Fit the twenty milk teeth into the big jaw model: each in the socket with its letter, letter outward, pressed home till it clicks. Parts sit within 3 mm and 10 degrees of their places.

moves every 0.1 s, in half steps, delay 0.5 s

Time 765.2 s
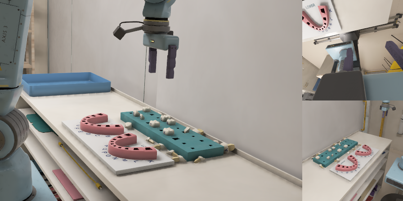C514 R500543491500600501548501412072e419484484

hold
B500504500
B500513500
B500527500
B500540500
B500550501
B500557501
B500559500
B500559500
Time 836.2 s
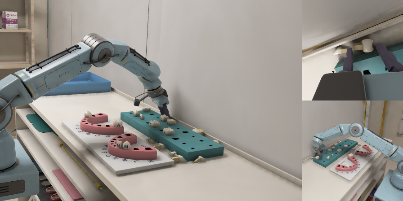C514 R519617657537592513533501405053e453542589

R500500500500500500460
R500500500500500500460
R500500500500500500490
R500500500500500500490
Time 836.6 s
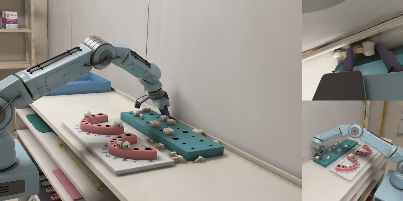C514 R519618657537592513532500405053e453544589

R500500500500500500490
R500498500
R500488500
R500476500
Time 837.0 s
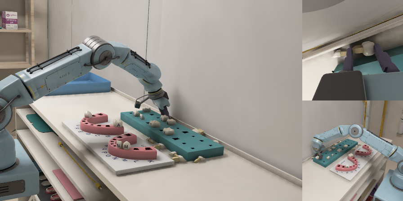C514 R519618657537592513532500405045e453544589

R500462500
R500456500
R500460500
R500470500
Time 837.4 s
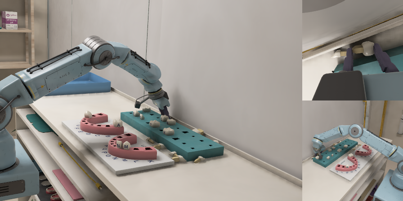C514 R519618657537592513532500405044e453544589

R500486500
hold
hold
R500500500
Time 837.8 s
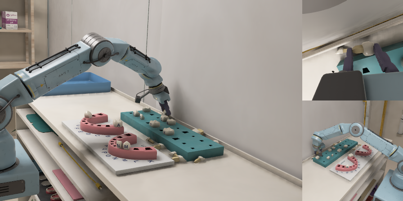C514 R519610657537592513532501405044e452540588

hold
hold
R495496487500510500500
R488492469499520498500
R477492447496534498500
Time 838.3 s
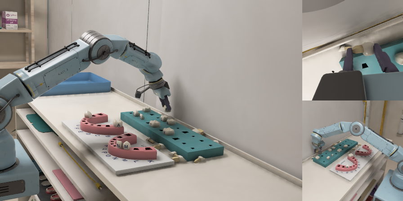C514 R519607657537592513532501405044e451539588

R467498429496548498500e469446486
R467500422496552495500
R468502423497548492500
R471508437498540494500
R478514449498532494500
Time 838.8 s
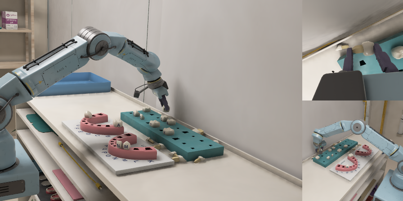C514 R517606650540592507518499402044e448533587

R488520469498520497500
R495520487499510498500
R496514495
hold
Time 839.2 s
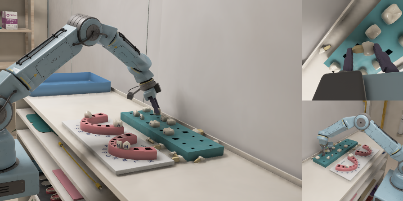C514 R510607635543590491483498401044e441523585

R500500500
hold
hold
hold
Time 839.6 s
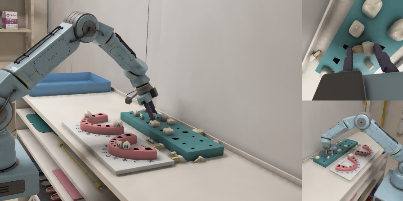C514 R508611630544589486474497404044e439523586

R500500500500500500510
hold
hold
hold
R495490504
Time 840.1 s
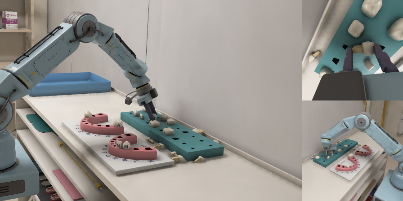C514 R508611630544589486474497404044e439523586

R489474509
R485466507500496503500
R489472499499488511500
R492482486496476524500
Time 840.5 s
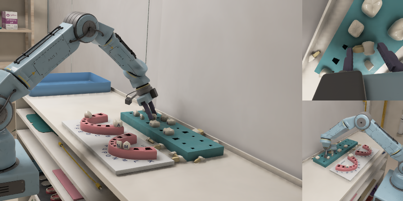C514 R508611630544589486474497404055e439523586

R491492479494460535500
R487498474496448541500
R486502473500444543500
R485502474505442542500
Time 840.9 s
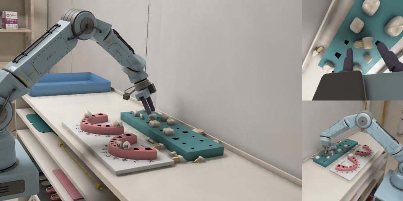C514 R505605631541590487478496403055e438519584

R486502473512436539500
R488500471521434527500e544508417
R488500471531434514500
R490498475538438500500
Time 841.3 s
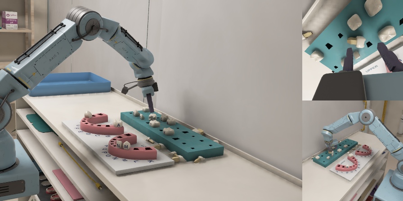C514 R503604626517598495514492401055e446519572

R492498481542448485500
R495496484543456474500
R499496486541464465500
R500496487540470461500
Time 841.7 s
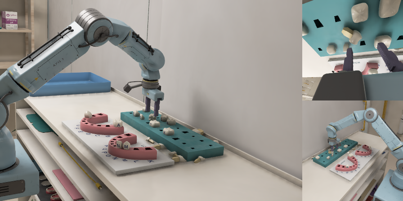C514 R500604621497600509554509416055e453521561

R498498491539472459500
R501502494533476461500
R502506503525484467500
R503512510518490478500
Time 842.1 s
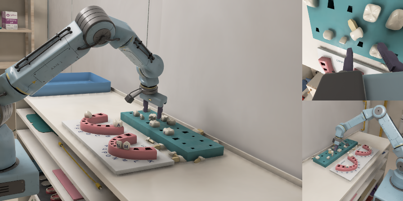C514 R499603617500593538583521448055e457519540

R504516518
R504514515503498498500
hold
hold
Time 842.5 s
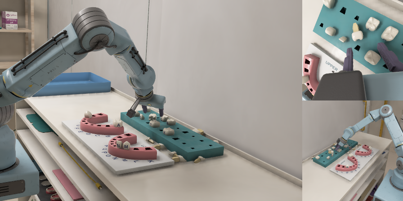C514 R499603615515577562595506469055e458520523

hold
hold
hold
R500500500500500500482
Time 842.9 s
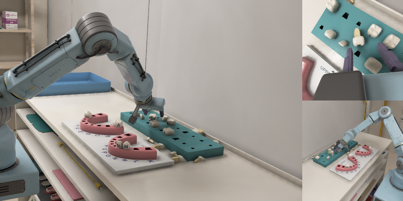C514 R500606618518572567596501473055e460524522

hold
hold
hold
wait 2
R502506506
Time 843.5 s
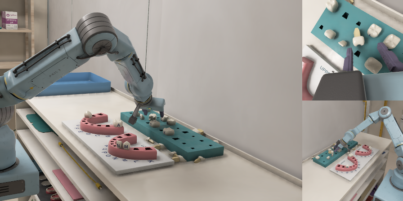C514 R500606618518572567596501473053e460524522

R505516513
R508524519503502500500
R506520518
R504516515
R504512512
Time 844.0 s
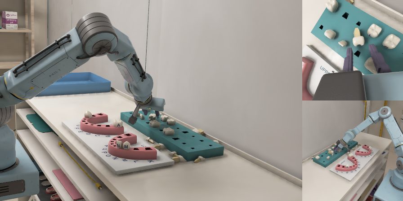C514 R500606618518572567596501473037e461524523

R503510508
R502504503
hold
hold
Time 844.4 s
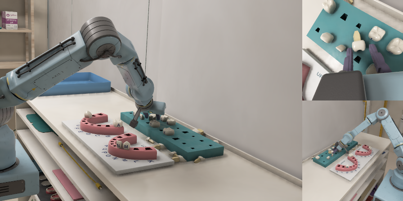C514 R501610622519571568596501472037e463527527

hold
R500500500500500500463
hold
hold
hold
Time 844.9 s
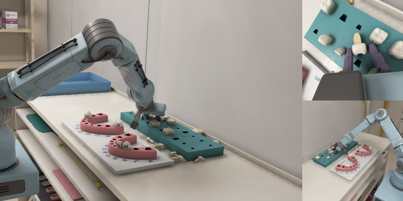C514 R502612623519571568596501472037e464528528

hold
hold
R500490500
R500474500
R500460497
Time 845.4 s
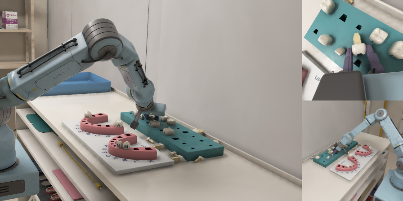C514 R502612623519571568596501472029e464528528

R499454496500502503500
R494454482500510520500
R484458460502522544500
R477470434501534563500
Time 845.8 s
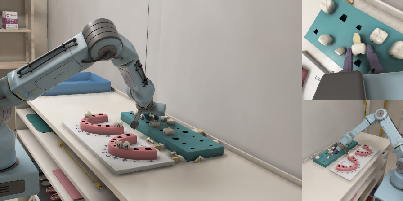C514 R502611623519571568596502472028e464528528

R468486421498542578500
R465498416493548585500
R465502413489550587500e486498453
R465502413484548586500e484494464
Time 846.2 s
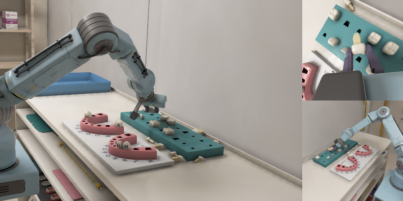C514 R501600621515573567593511466028e460523521

R465502413478548586500e483488475
R465500416473550582500e482484486
R465500410467550581500
R467500412463548580500
